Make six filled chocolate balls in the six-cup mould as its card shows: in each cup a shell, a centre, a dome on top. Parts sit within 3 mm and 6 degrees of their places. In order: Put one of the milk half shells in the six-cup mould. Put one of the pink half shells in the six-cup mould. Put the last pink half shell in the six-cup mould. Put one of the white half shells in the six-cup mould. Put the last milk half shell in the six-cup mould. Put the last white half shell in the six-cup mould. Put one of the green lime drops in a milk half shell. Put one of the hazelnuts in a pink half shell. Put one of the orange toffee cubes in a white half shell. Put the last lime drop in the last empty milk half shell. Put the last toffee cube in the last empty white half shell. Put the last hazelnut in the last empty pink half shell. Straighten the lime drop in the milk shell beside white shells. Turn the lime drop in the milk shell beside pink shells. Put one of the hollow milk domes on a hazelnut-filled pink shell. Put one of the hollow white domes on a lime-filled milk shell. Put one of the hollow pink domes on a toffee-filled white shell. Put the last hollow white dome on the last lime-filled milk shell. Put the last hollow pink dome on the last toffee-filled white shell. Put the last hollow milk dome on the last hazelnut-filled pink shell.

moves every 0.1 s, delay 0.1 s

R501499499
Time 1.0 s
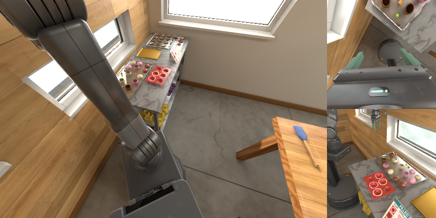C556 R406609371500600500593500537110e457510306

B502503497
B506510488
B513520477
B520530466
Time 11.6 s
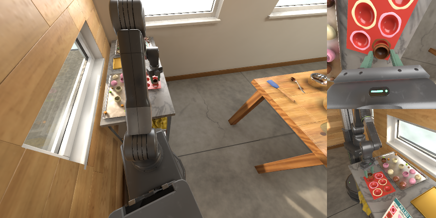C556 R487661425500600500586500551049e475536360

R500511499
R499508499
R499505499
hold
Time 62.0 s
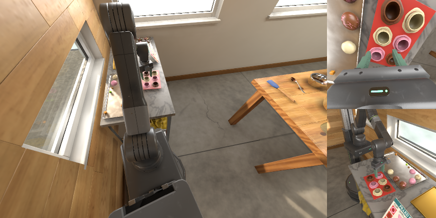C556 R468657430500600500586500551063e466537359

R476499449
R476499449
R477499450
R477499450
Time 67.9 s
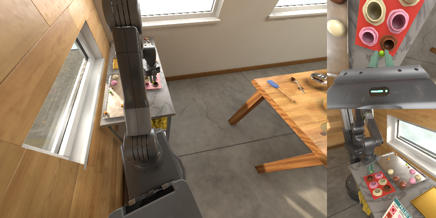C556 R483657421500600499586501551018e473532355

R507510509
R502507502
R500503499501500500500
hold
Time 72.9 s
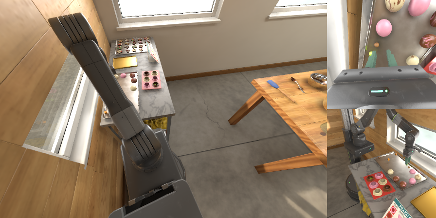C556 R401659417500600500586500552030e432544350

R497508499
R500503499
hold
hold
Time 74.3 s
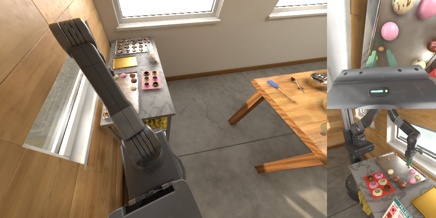C556 R398664418500600500586500551030e429547351

R501515500
R501511499
R500506499
R500502499
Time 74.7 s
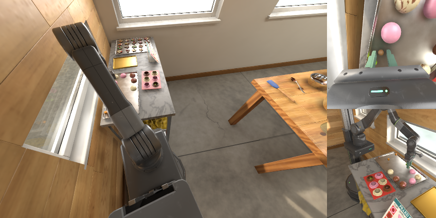C556 R398670418500600500586500551030e428550353

hold
hold
R501499500500500500485
hold
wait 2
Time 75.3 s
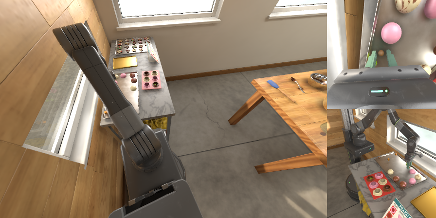C556 R398670418500600500586500552030e427551354

hold
hold
R501498499
R501492499
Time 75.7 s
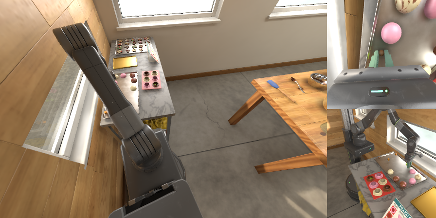C556 R398670418500600500586500551017e427551354

R502484499
R507474500500501500500
R516467501500502500500
R532472502500503500500
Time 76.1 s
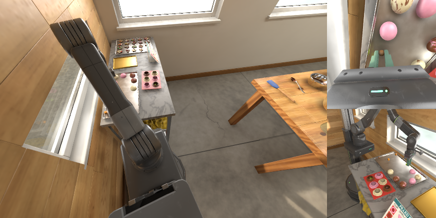C556 R400662418500600500586500551017e430547352

R547483502500503500500
R554492504500503500500
R556497504500504500500
R556500504500504500500
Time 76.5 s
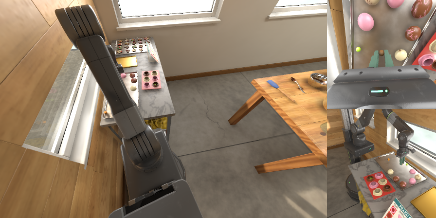C556 R420655420500600500589500546017e440538351

R556500503500504500500
R556499503500504499500
R555499503500504499500
R553500503500504500500
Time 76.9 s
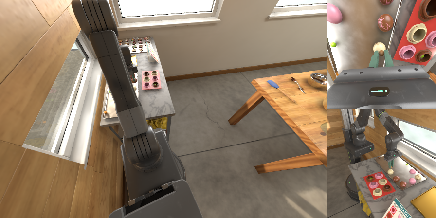C556 R445656421500600500591500541017e453535353

R551501503500503500500
R543505503500503499500
R533507502
R519509500500501500500
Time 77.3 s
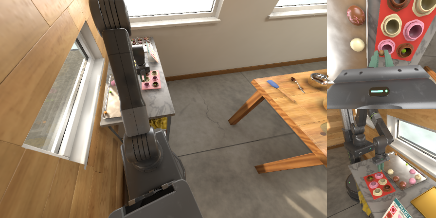C556 R467658423500600500593500536017e465534356

R508509499
R501506499
hold
hold
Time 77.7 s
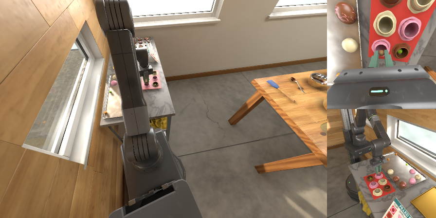C556 R469661423499600500593501536017e466536358

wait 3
R499500499
hold
R499499499
hold
hold
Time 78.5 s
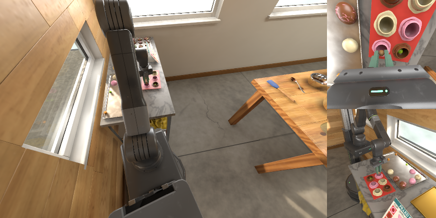C556 R468661423500600500593501536017e466536358

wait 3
R500502500
R500505500
R500508500
R500508500
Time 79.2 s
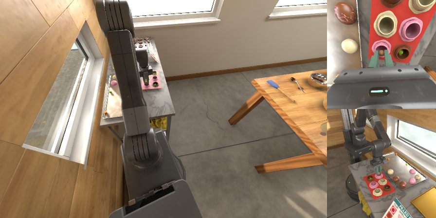C556 R468662423500600500593501536017e466536359

R500505499
R500502499
hold
hold
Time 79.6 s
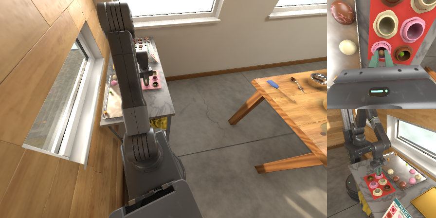C556 R468665423500600500593501536017e465538360

hold
R500500499500500500514
hold
hold
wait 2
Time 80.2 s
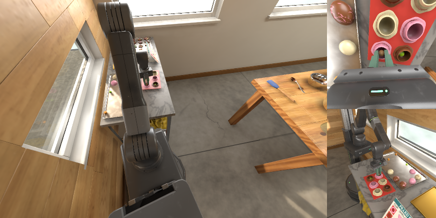C556 R468665423500600500593501536017e465538360

hold
R499496499
R499491499
R496486494
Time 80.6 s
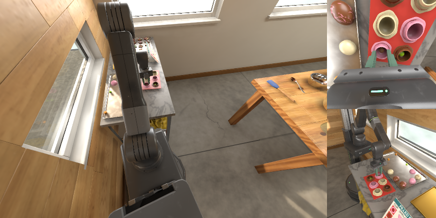C556 R468664423500600500593501536031e465538360

R489483485501501500500
R480485474500502500500
R473490467500503500500
R470495463500504500500
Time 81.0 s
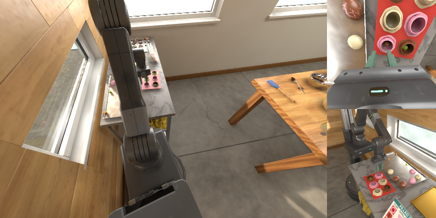C556 R463658417500600500594500534031e463532353

R469498461500504500500
R469499460500504500500
R469499460500504500500
R469499461499504500500
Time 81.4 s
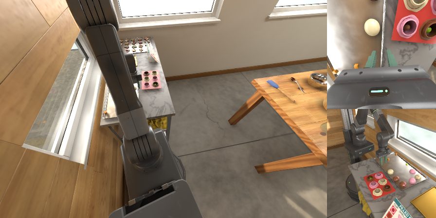C556 R450657401500600501596500529031e456526343

R469500461499504500500
R471501462500504500500
R473502464500503501500
R476504470500503501500
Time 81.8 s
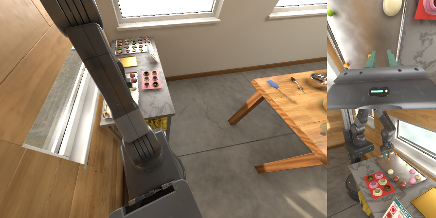C556 R436657384501600500597499523031e450522333

R482507476
R488509484499502500500
R495509492
R499507498
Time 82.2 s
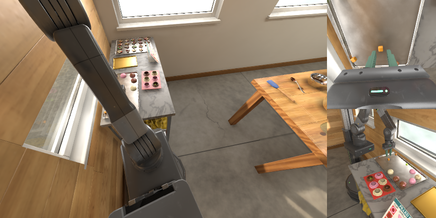C556 R428660374500600500598500519031e444522329

hold
hold
hold
hold
hold
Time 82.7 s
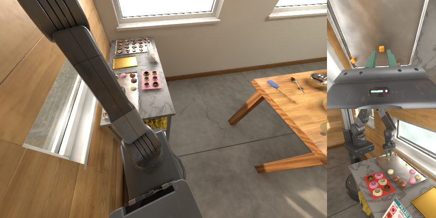C556 R427662373500600500598500519031e443523330

R502500500
hold
hold
hold
R502504499500503500500
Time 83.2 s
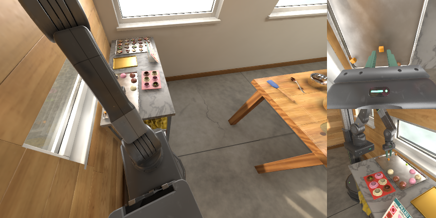C556 R428662373500600500598500519031e443523330

R503509498500506500500
R502513499500505500500
R501514499
R501510499
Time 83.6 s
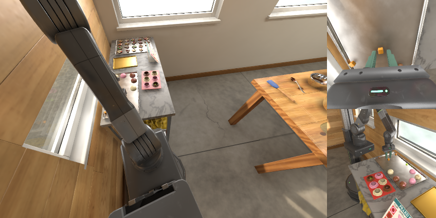C556 R428667373500600500599500512031e441525332

R500505499
R500502499
hold
hold
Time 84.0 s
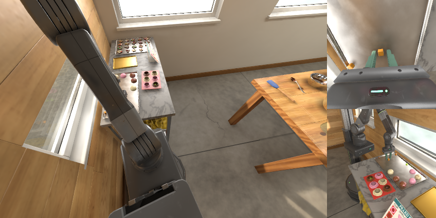C556 R428669373500600500599500512031e439527334

R501499500501500500484
hold
R501500499
hold
hold
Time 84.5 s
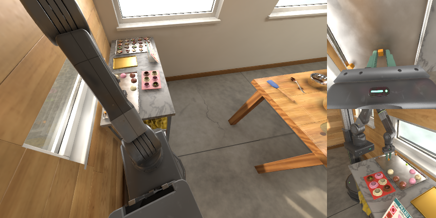C556 R428669373500600500599500512016e439527334

hold
R501498499
R501493499
R501486500
R503476504
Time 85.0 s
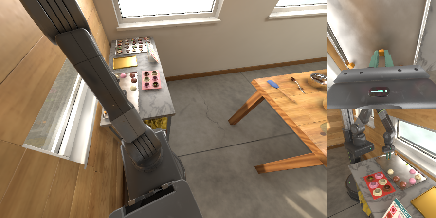C556 R428668373500600500599500512016e440526334

R507469511
R515474525
R522484538
R526493544
